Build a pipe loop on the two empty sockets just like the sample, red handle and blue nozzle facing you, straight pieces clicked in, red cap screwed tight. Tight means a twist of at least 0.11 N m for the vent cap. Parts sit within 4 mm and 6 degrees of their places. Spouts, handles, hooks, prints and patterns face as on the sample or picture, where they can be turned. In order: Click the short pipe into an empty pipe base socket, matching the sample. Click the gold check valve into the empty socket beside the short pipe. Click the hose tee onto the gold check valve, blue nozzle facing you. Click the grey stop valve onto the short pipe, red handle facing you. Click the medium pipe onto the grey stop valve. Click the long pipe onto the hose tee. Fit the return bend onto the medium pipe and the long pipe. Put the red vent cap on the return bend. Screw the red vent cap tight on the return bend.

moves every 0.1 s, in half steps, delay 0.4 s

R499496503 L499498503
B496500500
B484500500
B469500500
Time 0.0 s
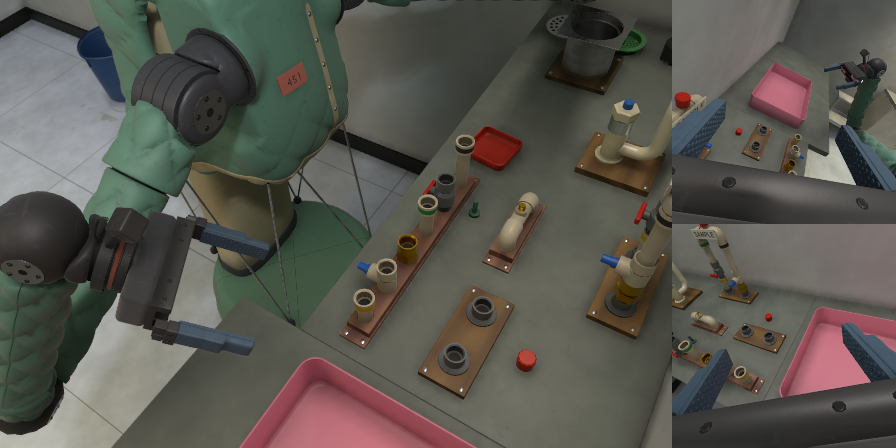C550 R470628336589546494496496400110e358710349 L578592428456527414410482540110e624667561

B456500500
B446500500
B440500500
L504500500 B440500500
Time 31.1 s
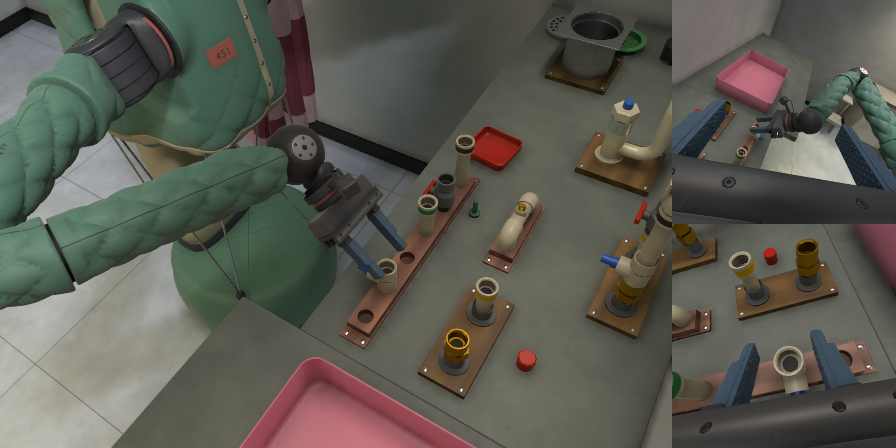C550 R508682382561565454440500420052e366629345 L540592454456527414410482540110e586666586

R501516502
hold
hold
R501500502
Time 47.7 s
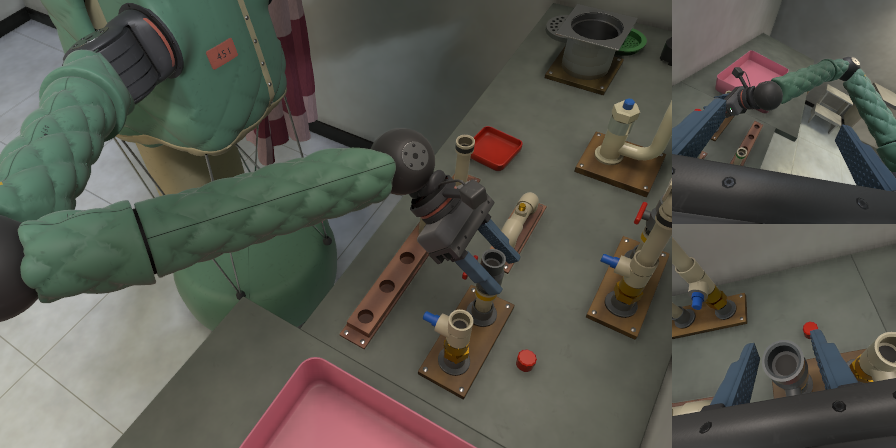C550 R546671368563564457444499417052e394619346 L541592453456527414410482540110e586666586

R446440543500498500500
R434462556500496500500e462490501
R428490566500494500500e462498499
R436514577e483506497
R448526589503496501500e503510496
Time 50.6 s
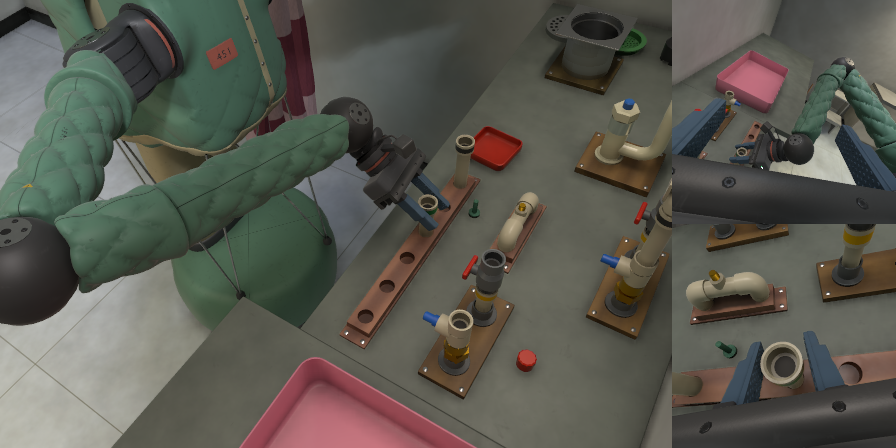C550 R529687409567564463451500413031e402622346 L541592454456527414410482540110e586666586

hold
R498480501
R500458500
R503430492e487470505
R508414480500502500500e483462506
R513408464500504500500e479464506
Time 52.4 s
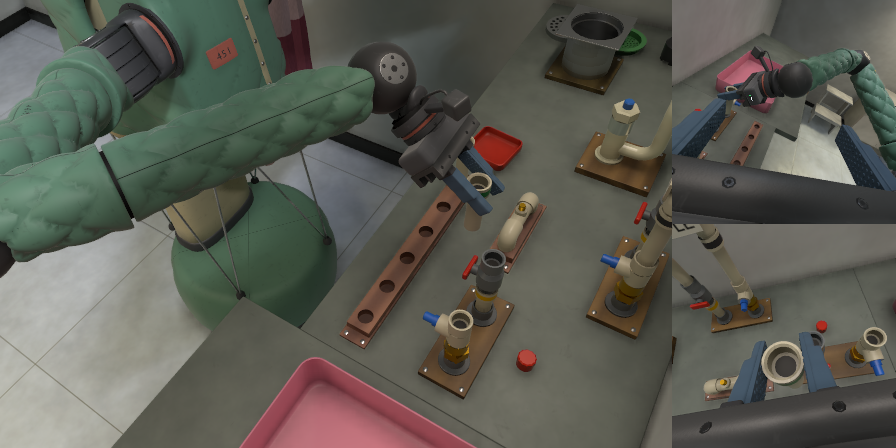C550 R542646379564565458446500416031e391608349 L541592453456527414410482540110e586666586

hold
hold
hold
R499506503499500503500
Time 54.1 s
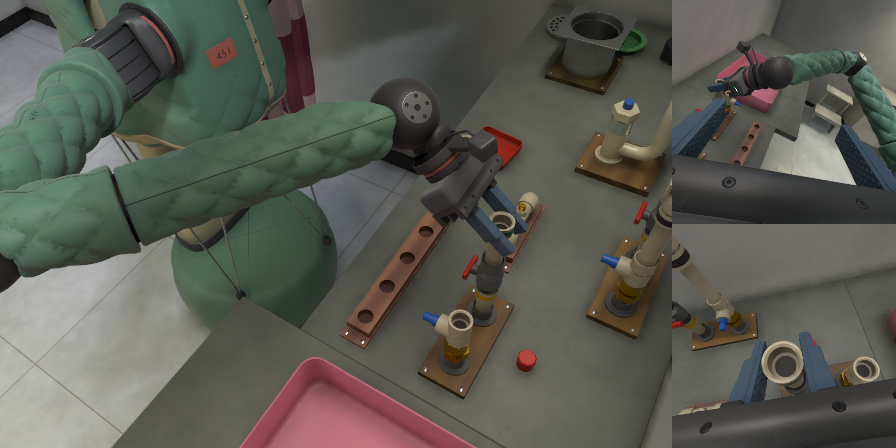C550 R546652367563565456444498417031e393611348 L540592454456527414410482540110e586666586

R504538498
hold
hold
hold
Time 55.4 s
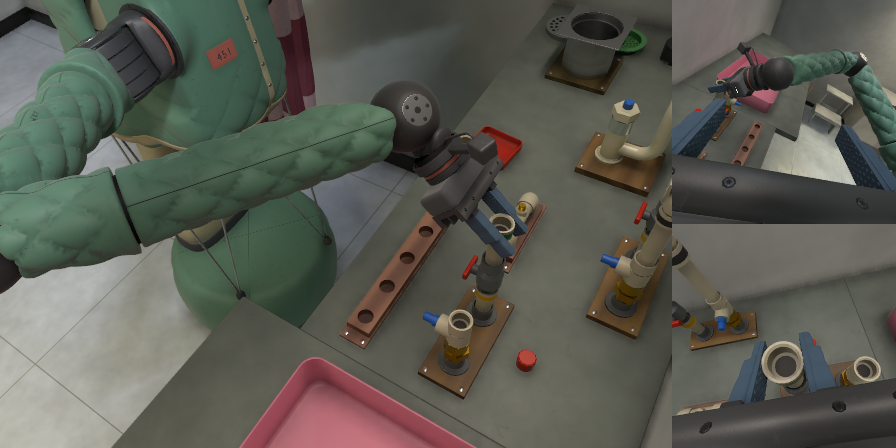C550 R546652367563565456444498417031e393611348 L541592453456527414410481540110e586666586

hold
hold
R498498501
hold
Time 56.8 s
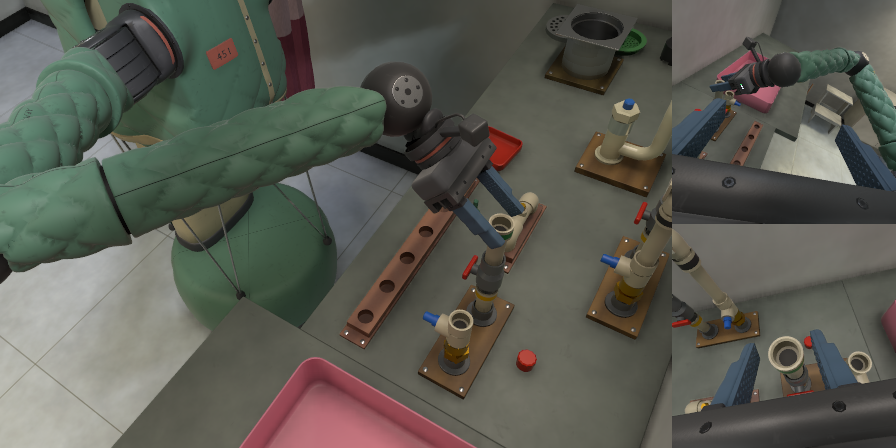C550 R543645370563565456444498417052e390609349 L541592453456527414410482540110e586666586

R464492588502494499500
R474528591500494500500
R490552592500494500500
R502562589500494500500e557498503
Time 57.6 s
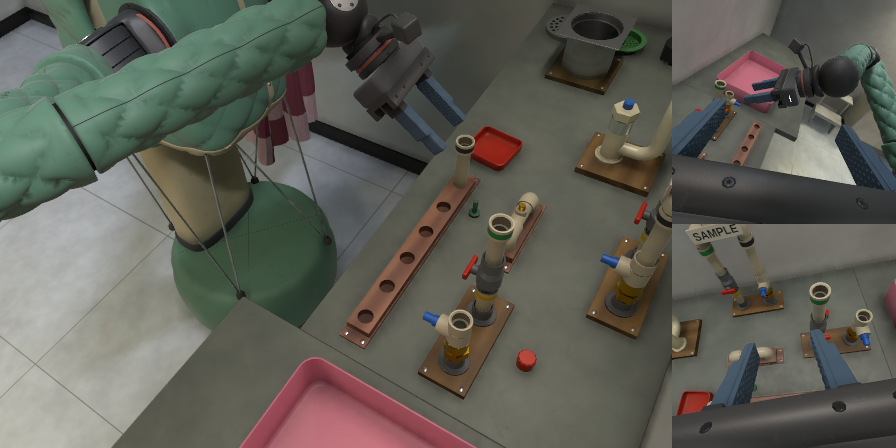C550 R528633399566564461450499414052e386600352 L540592453456527414410482540110e586666586

R537560582499494498500e605508517
R538558579499494498500e607512520
R538556575500494500500e603516522
R536554567502494499500e593522520
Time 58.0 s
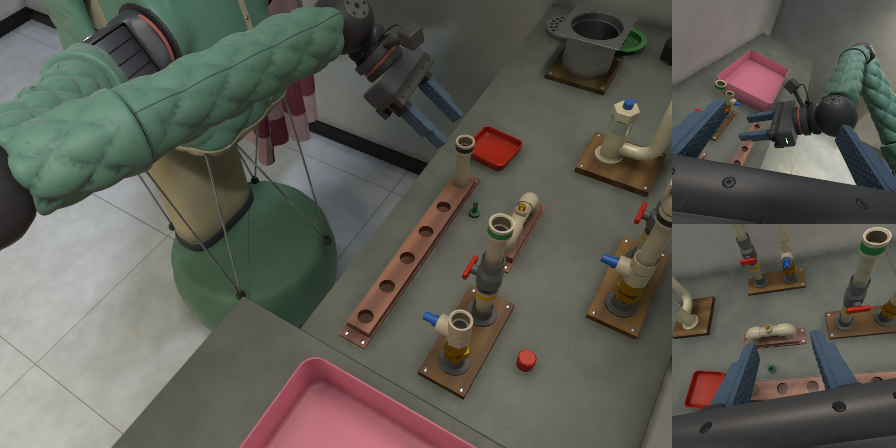C550 R532646417568564464454499411052e401599353 L541592454456527414410482540110e586666586

R528550542e567526513
R514536515
R504518500
hold
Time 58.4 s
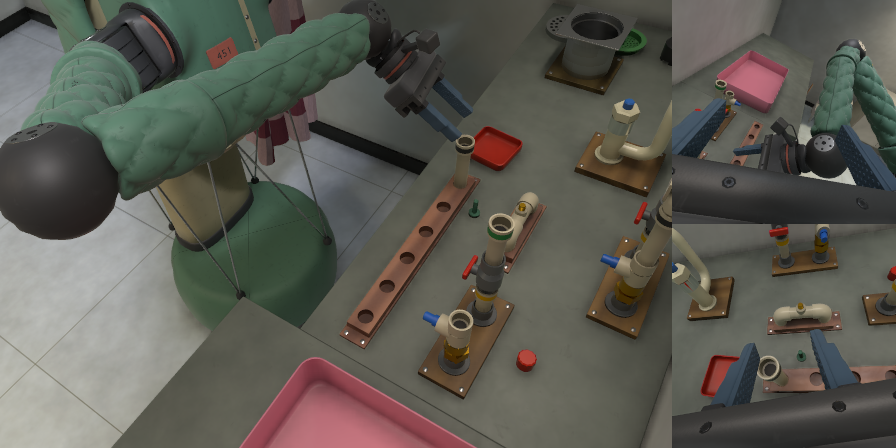C550 R540659433570563467457499410052e421599357 L541592454456527414410482540110e586666586

hold
R496498500
R497500499
R504512496
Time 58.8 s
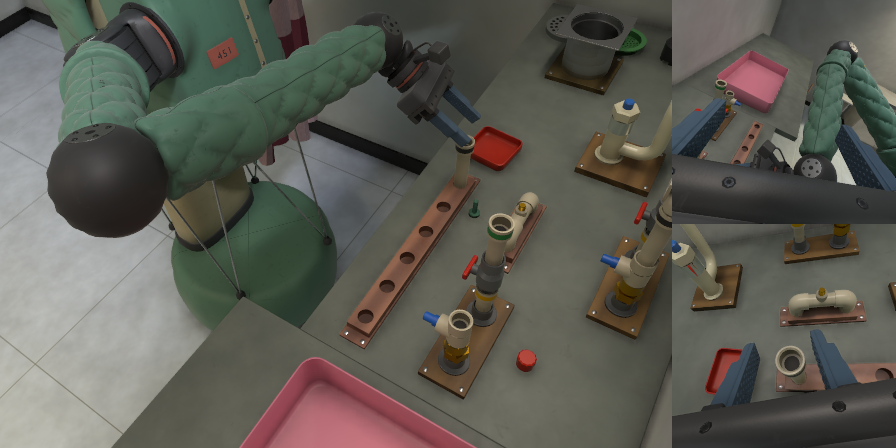C550 R544667438571563468459500409052e430603359 L541592454456527414410482540110e586666586

R513526494
R514540493
R511544495e521532498
R504538496e518526500
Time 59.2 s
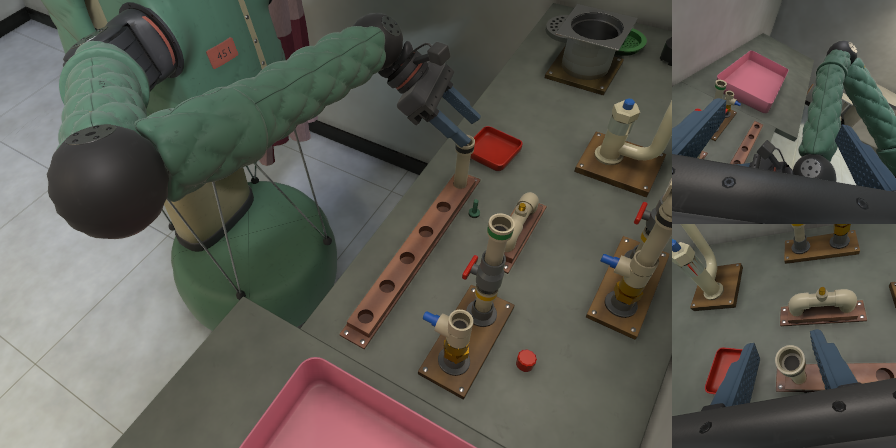C550 R544667438571563468459500409052e431603359 L541592454456527414410482540110e586666586

R501528497500500500468e513522498
R497516499
R497506499
R497502499
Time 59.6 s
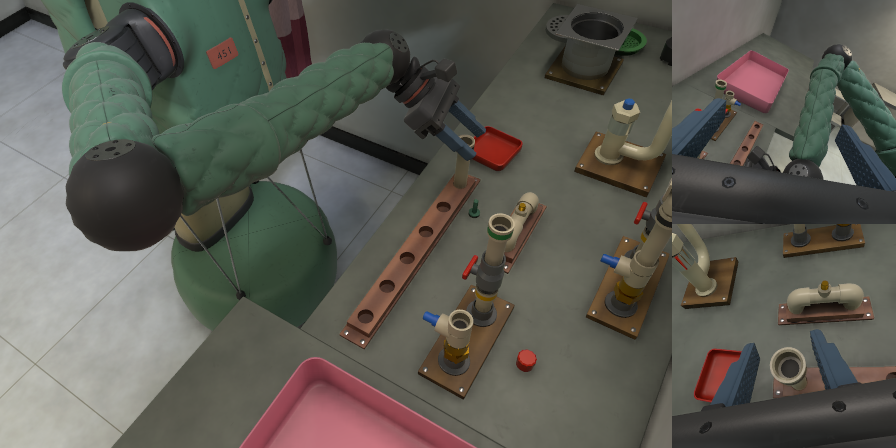C550 R547674437570564468459500409052e434608359 L541592454456527414410482540110e586666586

hold
hold
hold
hold
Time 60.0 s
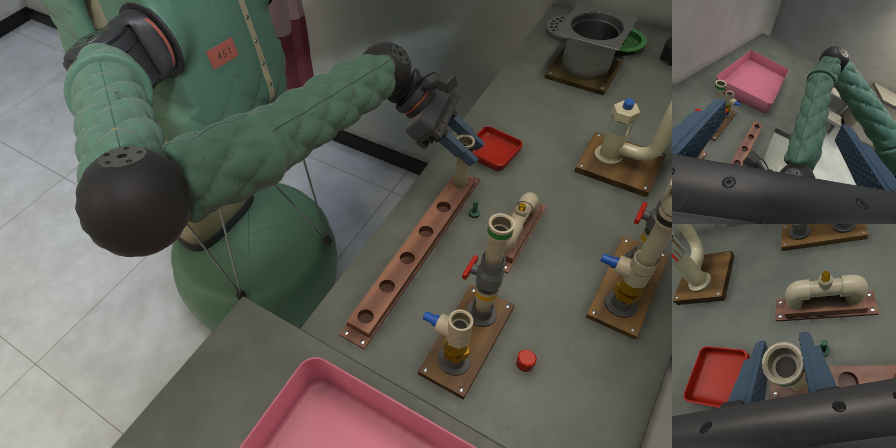C550 R548679437571563468459500409031e435610358 L541592454456527414410482540110e586666586

R498482501
R496460496
R482438478e462474495
R465432457500504500500e433474482
R451442435500506500500e413488474
R442456417500506500500e400506470
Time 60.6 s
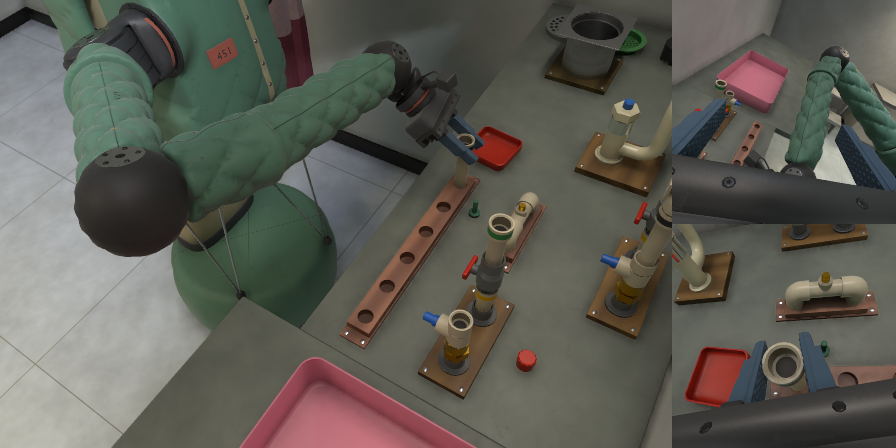C550 R548677437570564468459500409031e435610358 L541592454456527414410481540110e586666586

R445468409500506500500e398514471
R450466404500508500500e393516471
R456466404500508500500e402520478
R462464403500508500500e406520482
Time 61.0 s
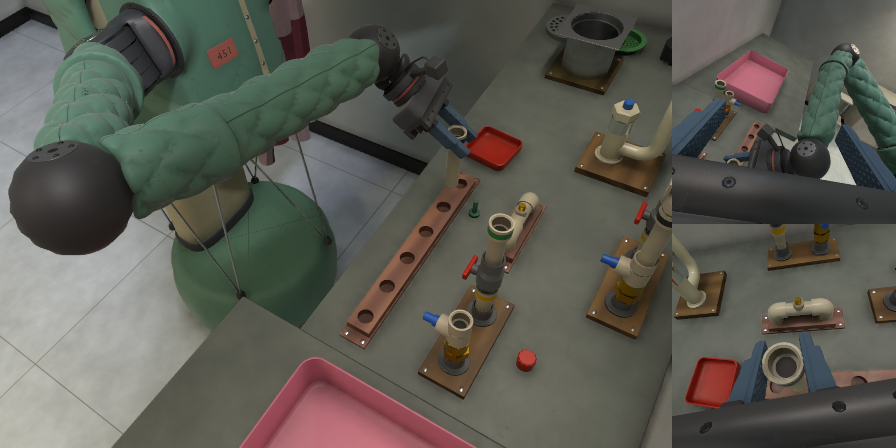C550 R541666426569564466456500410031e421604355 L541592454456526414410482540110e586666586

R470466401499508498500e420520489
R478466399497508499500e430520490
R484464398498508501500e443520493
R492464399500508500500e453518495
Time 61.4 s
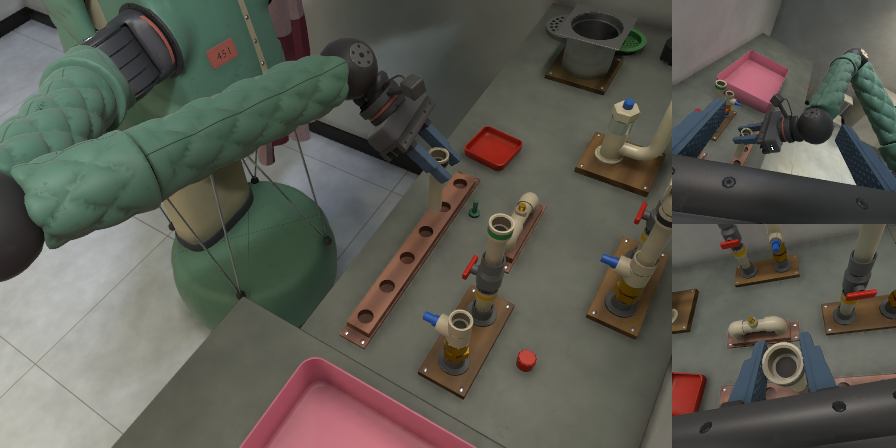C550 R531659406568564463452500412031e398607350 L541592454456527414410482540110e586666586

R500464397500508500500e467516497
R507464398500506500500e479508499
R514466399500506500500e490506498
R518464399499508498500e502502499
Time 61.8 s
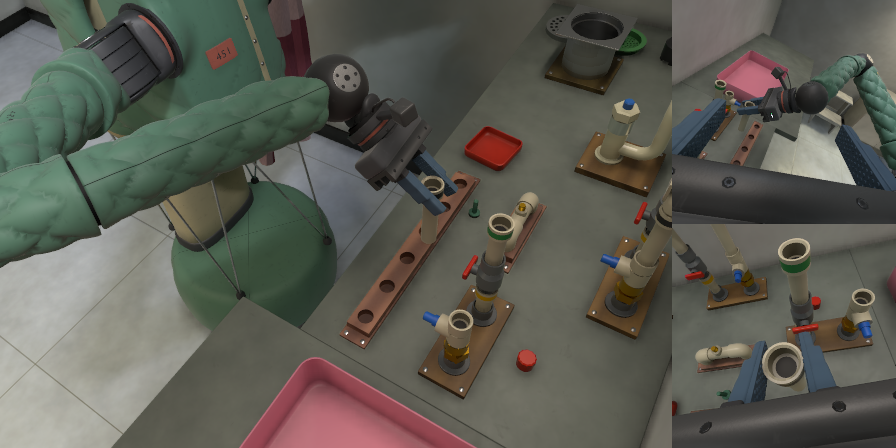C550 R527653385565564459447500415031e381610348 L541592453456527414410482540110e586666586

R523470403497508499500e513502498
R524476414497506499500e520500499
R516498447500504500500
R506516477
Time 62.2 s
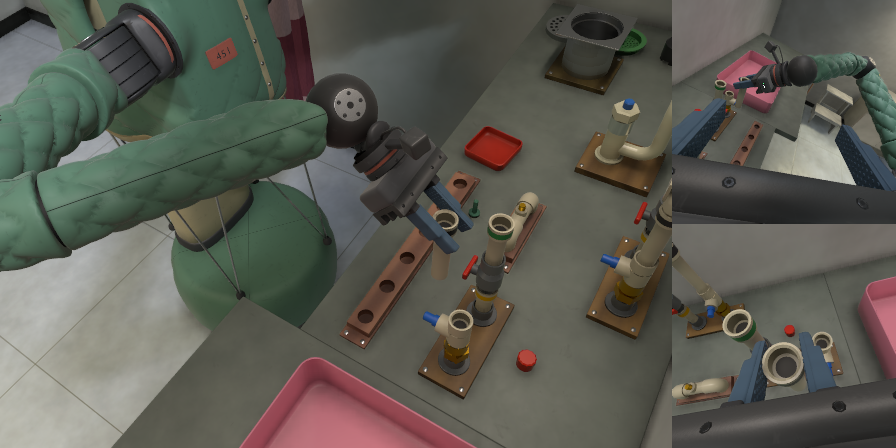C550 R528646363564564457443500417031e374612348 L540592453456527414410482540110e586666586

R500516496
hold
hold
R500496504
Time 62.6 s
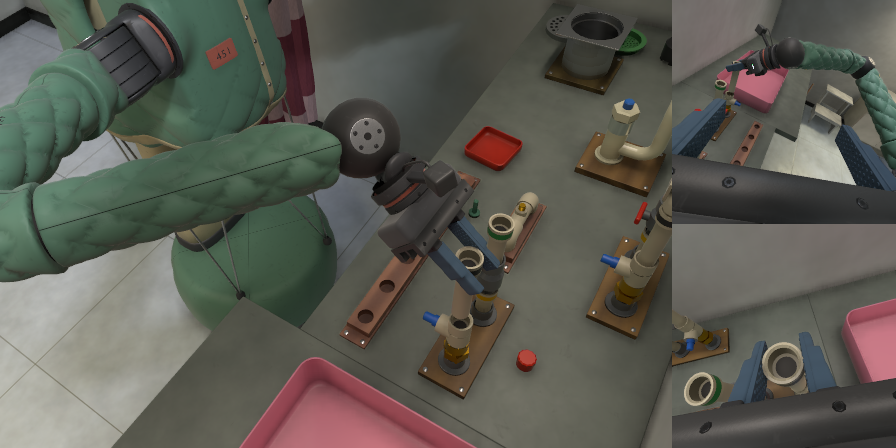C550 R533644348562564454440500420031e374613348 L541592453456527414410482540110e586666586

hold
hold
R499504503
R499512503
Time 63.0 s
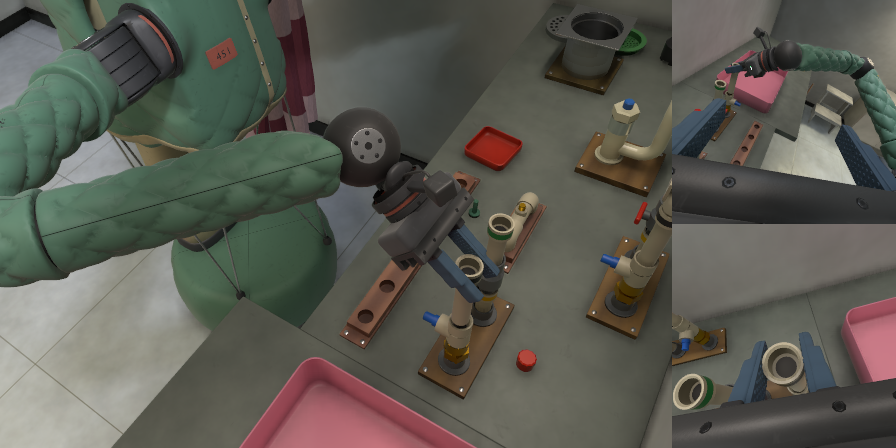C550 R532646347562564454440500420031e374614347 L540592453456527414410482540110e586666586

R499516503
R500516504
R499510503
hold
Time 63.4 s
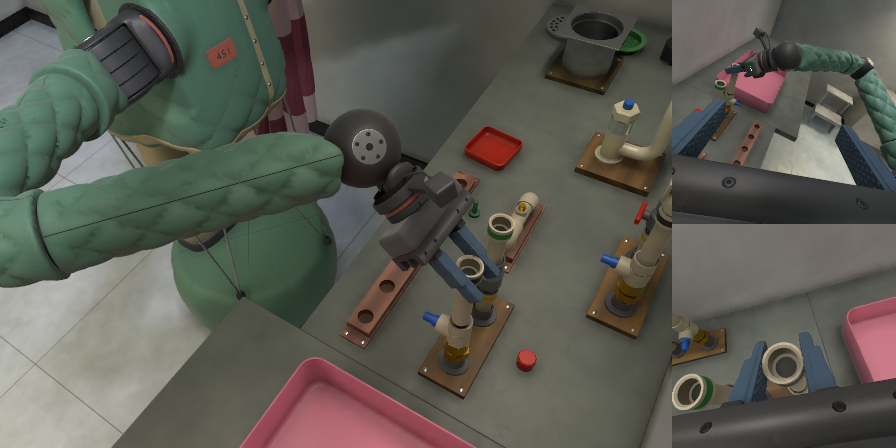C550 R533647347562564454440500420031e374614347 L540592453456527414410482540110e586666586

R499496503
hold
hold
hold
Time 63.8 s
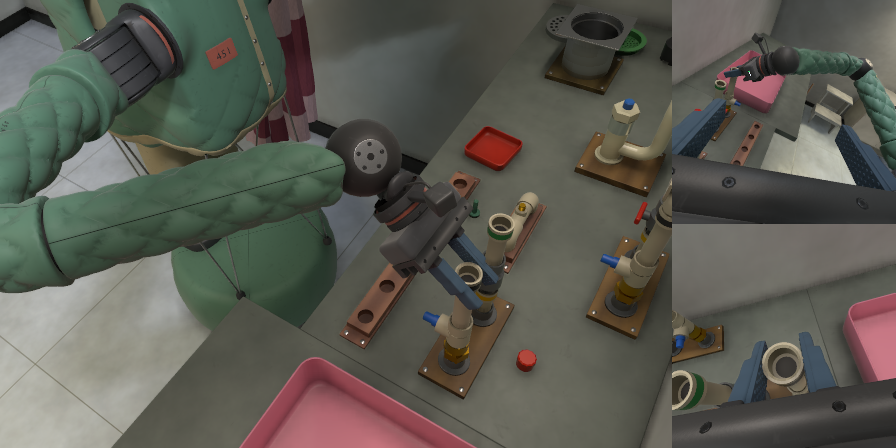C550 R533650347562564454440500420031e375616347 L540592453456527414410482540110e586666586

R499508503
R501518502
R500522500
R500526500e515502499
R502532499e517506498
R502536499
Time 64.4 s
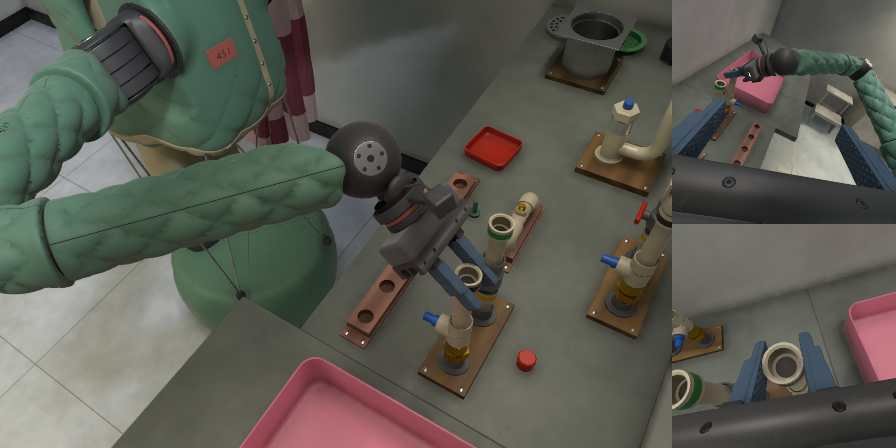C550 R533652348562563454440500420031e375616347 L540592453456527414410482540110e586666586

hold
hold
hold
hold
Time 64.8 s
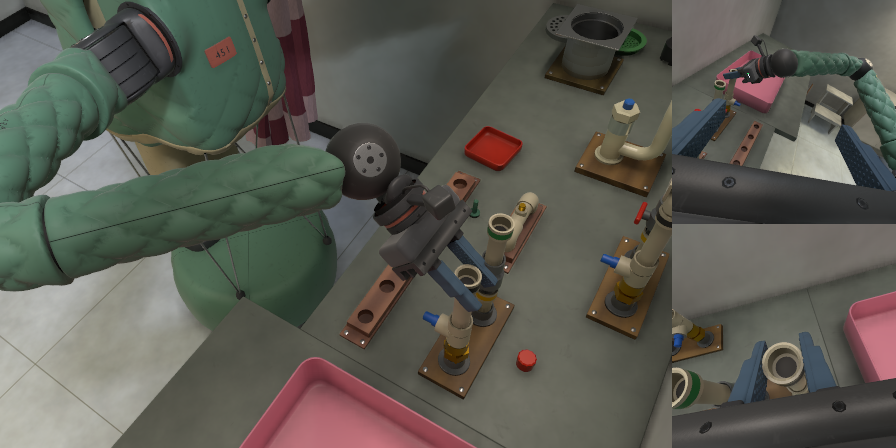C550 R533652348562563454440500420031e375616347 L540592454456527414410482540110e586666586

R500522500
R500510500
R499500503
R497494504
R497492504
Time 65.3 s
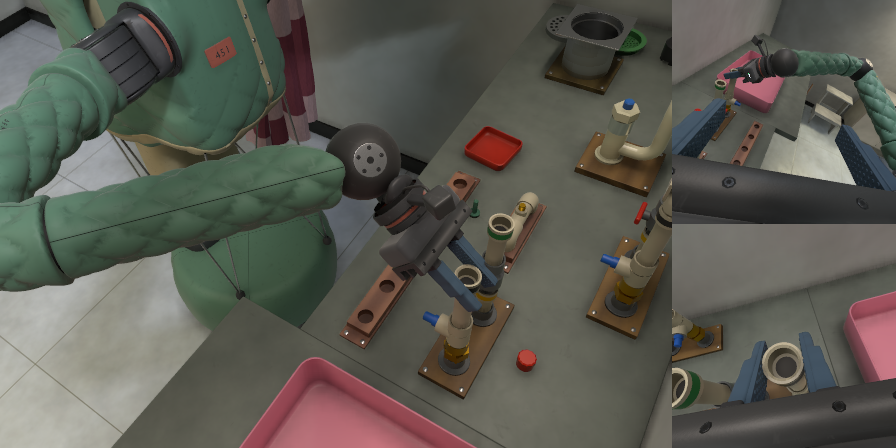C550 R533652348562563454440500420031e375616347 L541592454456527414410482540110e586667586

R497492504500500500521
R497494504
hold
hold
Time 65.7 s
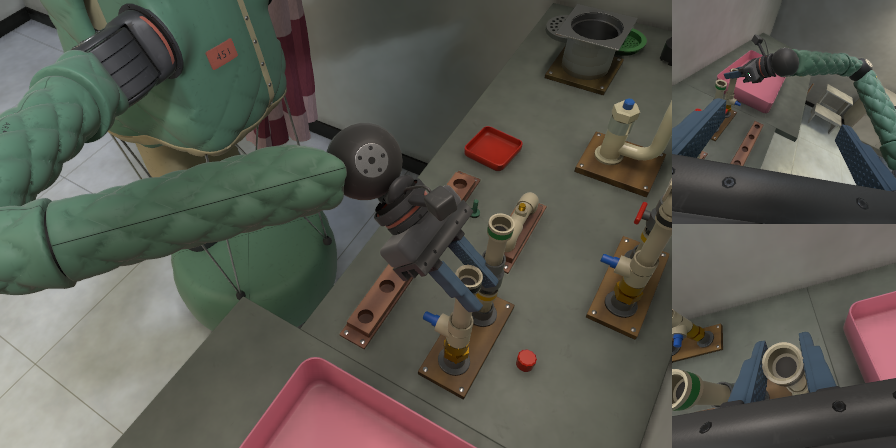C550 R533652348562564454440500420031e375616347 L541592453456527414410481540110e586666586

hold
hold
hold
hold
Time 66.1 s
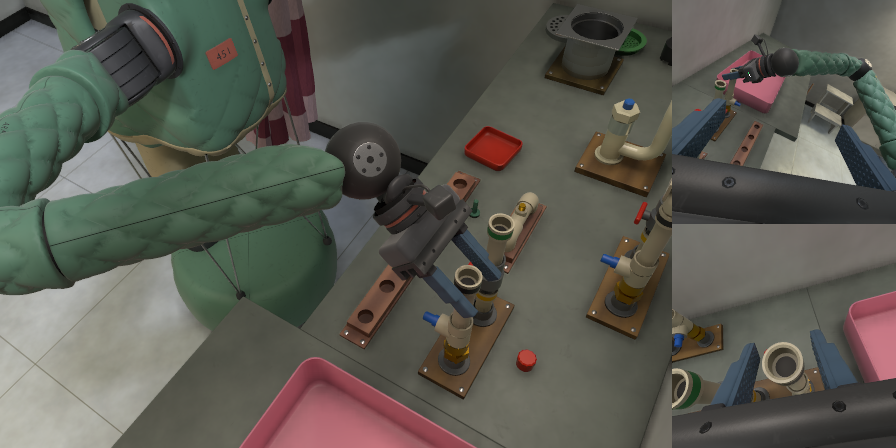C550 R533651348562564454440500420052e375616347 L540592453456527414410482540110e586666586

R491478509 L481498516
R481454516e497486504 L461498529
R469426527e488474508 L439496544
R461408533e482472509 L428496552
R458402537e482474509 L438498547
R462404539e489472510 L458498532
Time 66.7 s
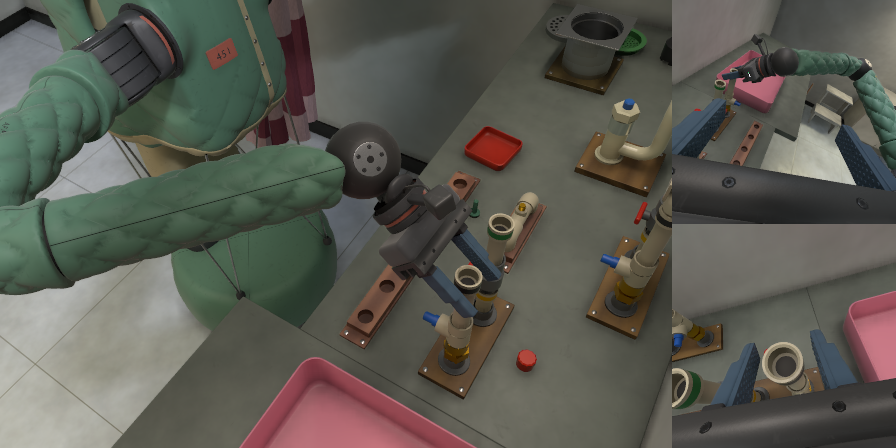C550 R532651348562564454440500420052e374616347 L539592454456527414410481540110e586666587

R476424546500504500500e507468510 L479498517
R494452550501510502500
R507482546501520502500
R514502536503532501500 L501500502
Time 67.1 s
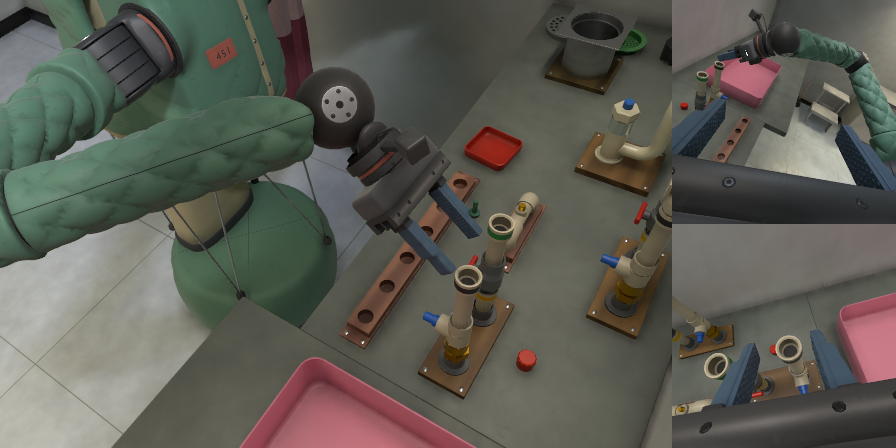C550 R525634354562563454440500420052e368611349 L526592463457527414410482540110e586664593

R521522532503538501500
R528532537503538501500e597460514
R534540541503538501500
R536544545503538501500
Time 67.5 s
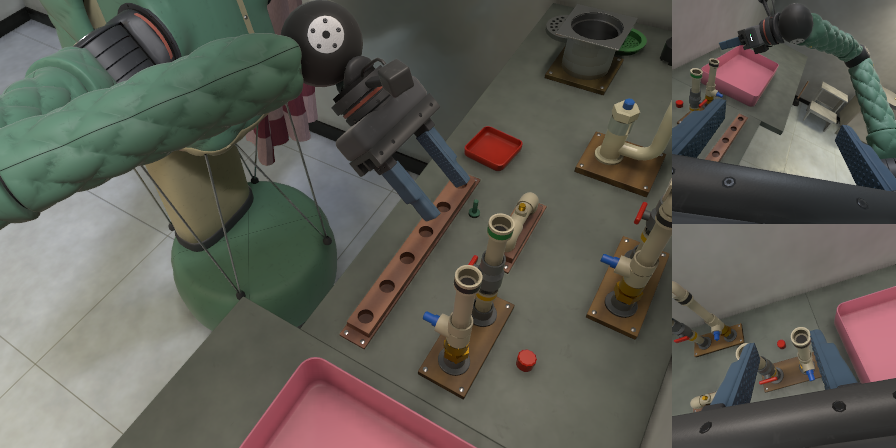C550 R522623362560564452437500423052e372604351 L524592465456527414410482540110e586664594

R539548545503538501500
R537550546503538501500
R537548546503538501500e620488529
R537548546503538501500e620492534
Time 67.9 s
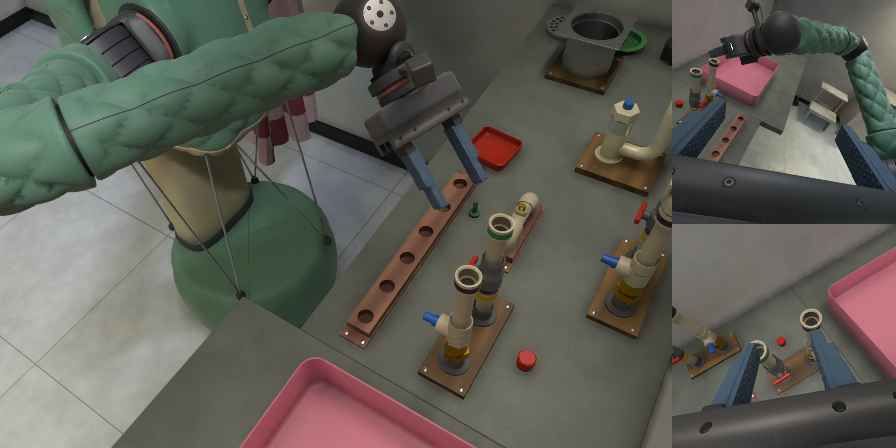C550 R528630370543566438417502445052e389596353 L524592464456527414410482540110e586664594

R537548546503538501500e622500537
R538550548503538501500e617492546
R537548546503538501500e611480556
R536548549503538501500e610474568
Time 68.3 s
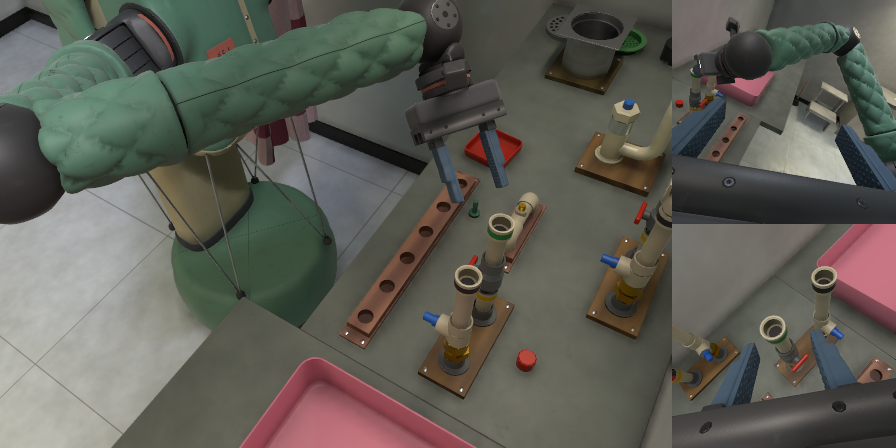C550 R536640379524567430405502469052e412592358 L524592465456527414410481540110e586664594

R536548549504538500500e608484569
R536548549504538500500e606488572
R537548546504540500500e604496573
R535550547503538501500e601518563
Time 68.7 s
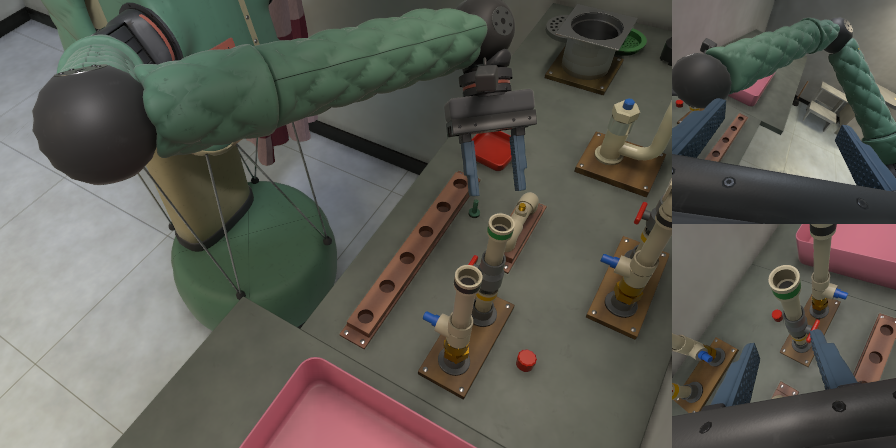C550 R545651388504569427400502496052e434588368 L524592465456527414410481540110e586664594

R535548547503538501500e593532556
R535548547504536500500e591526564
R530542541504534498500e579526559
R524538535502528499500
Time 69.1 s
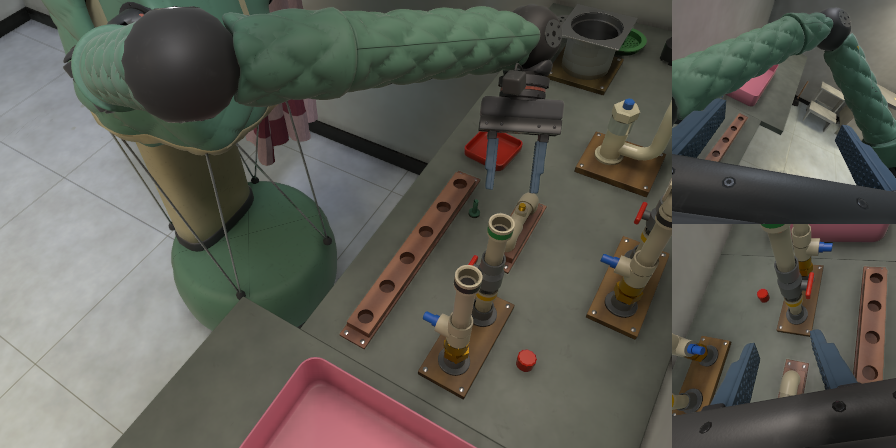C550 R553662398483570431403501525052e454583382 L524592465456526414410482540110e586663594

R512538519502518499500
R502534504
R496522496 L495496498
hold
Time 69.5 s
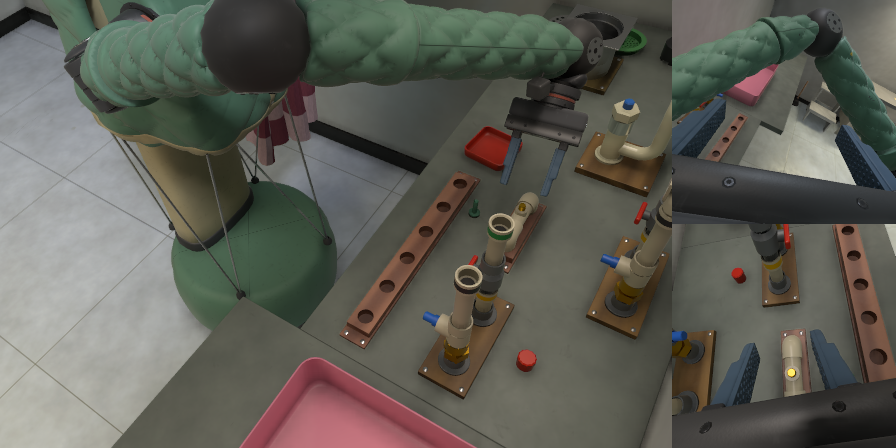C550 R560672408466572439413500549052e470587394 L524592465456527414410481540110e586663593

hold
hold
hold
hold
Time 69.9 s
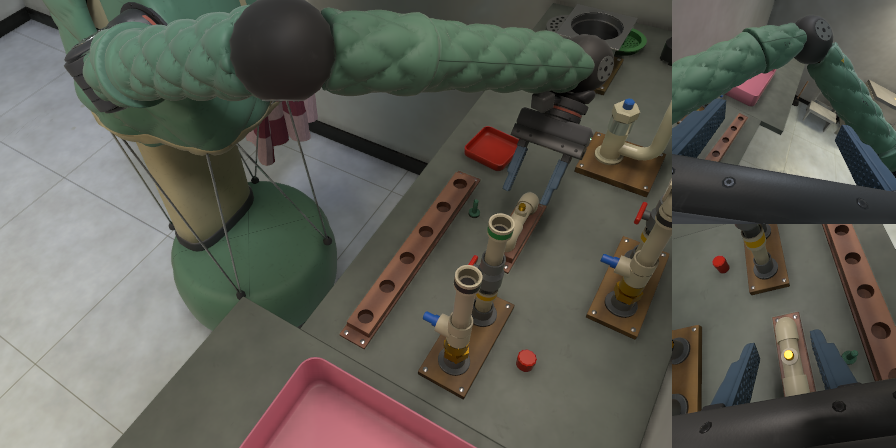C550 R562679410461572443417500556052e475592396 L524592465456527414410481540110e586663593

R496498497 L495496498
R496498496 L492494497
hold
hold
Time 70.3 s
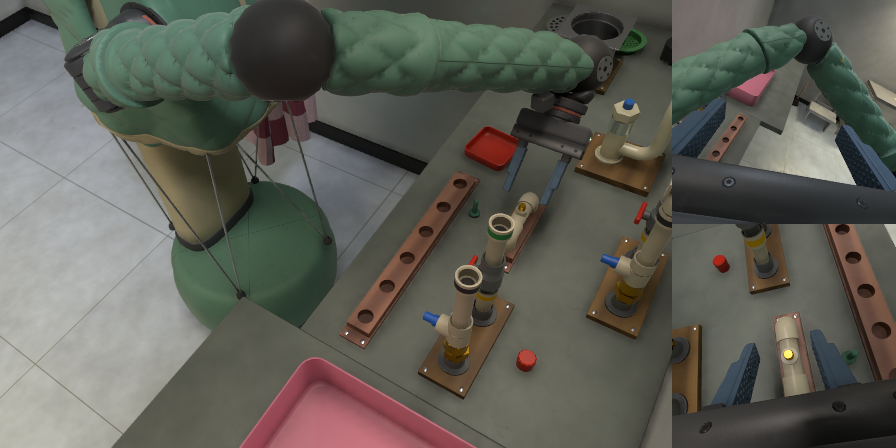C550 R562679410461572443417500556052e475592396 L524592465456526414410482540110e586663594

hold
R493518495
R490542489
R487562484
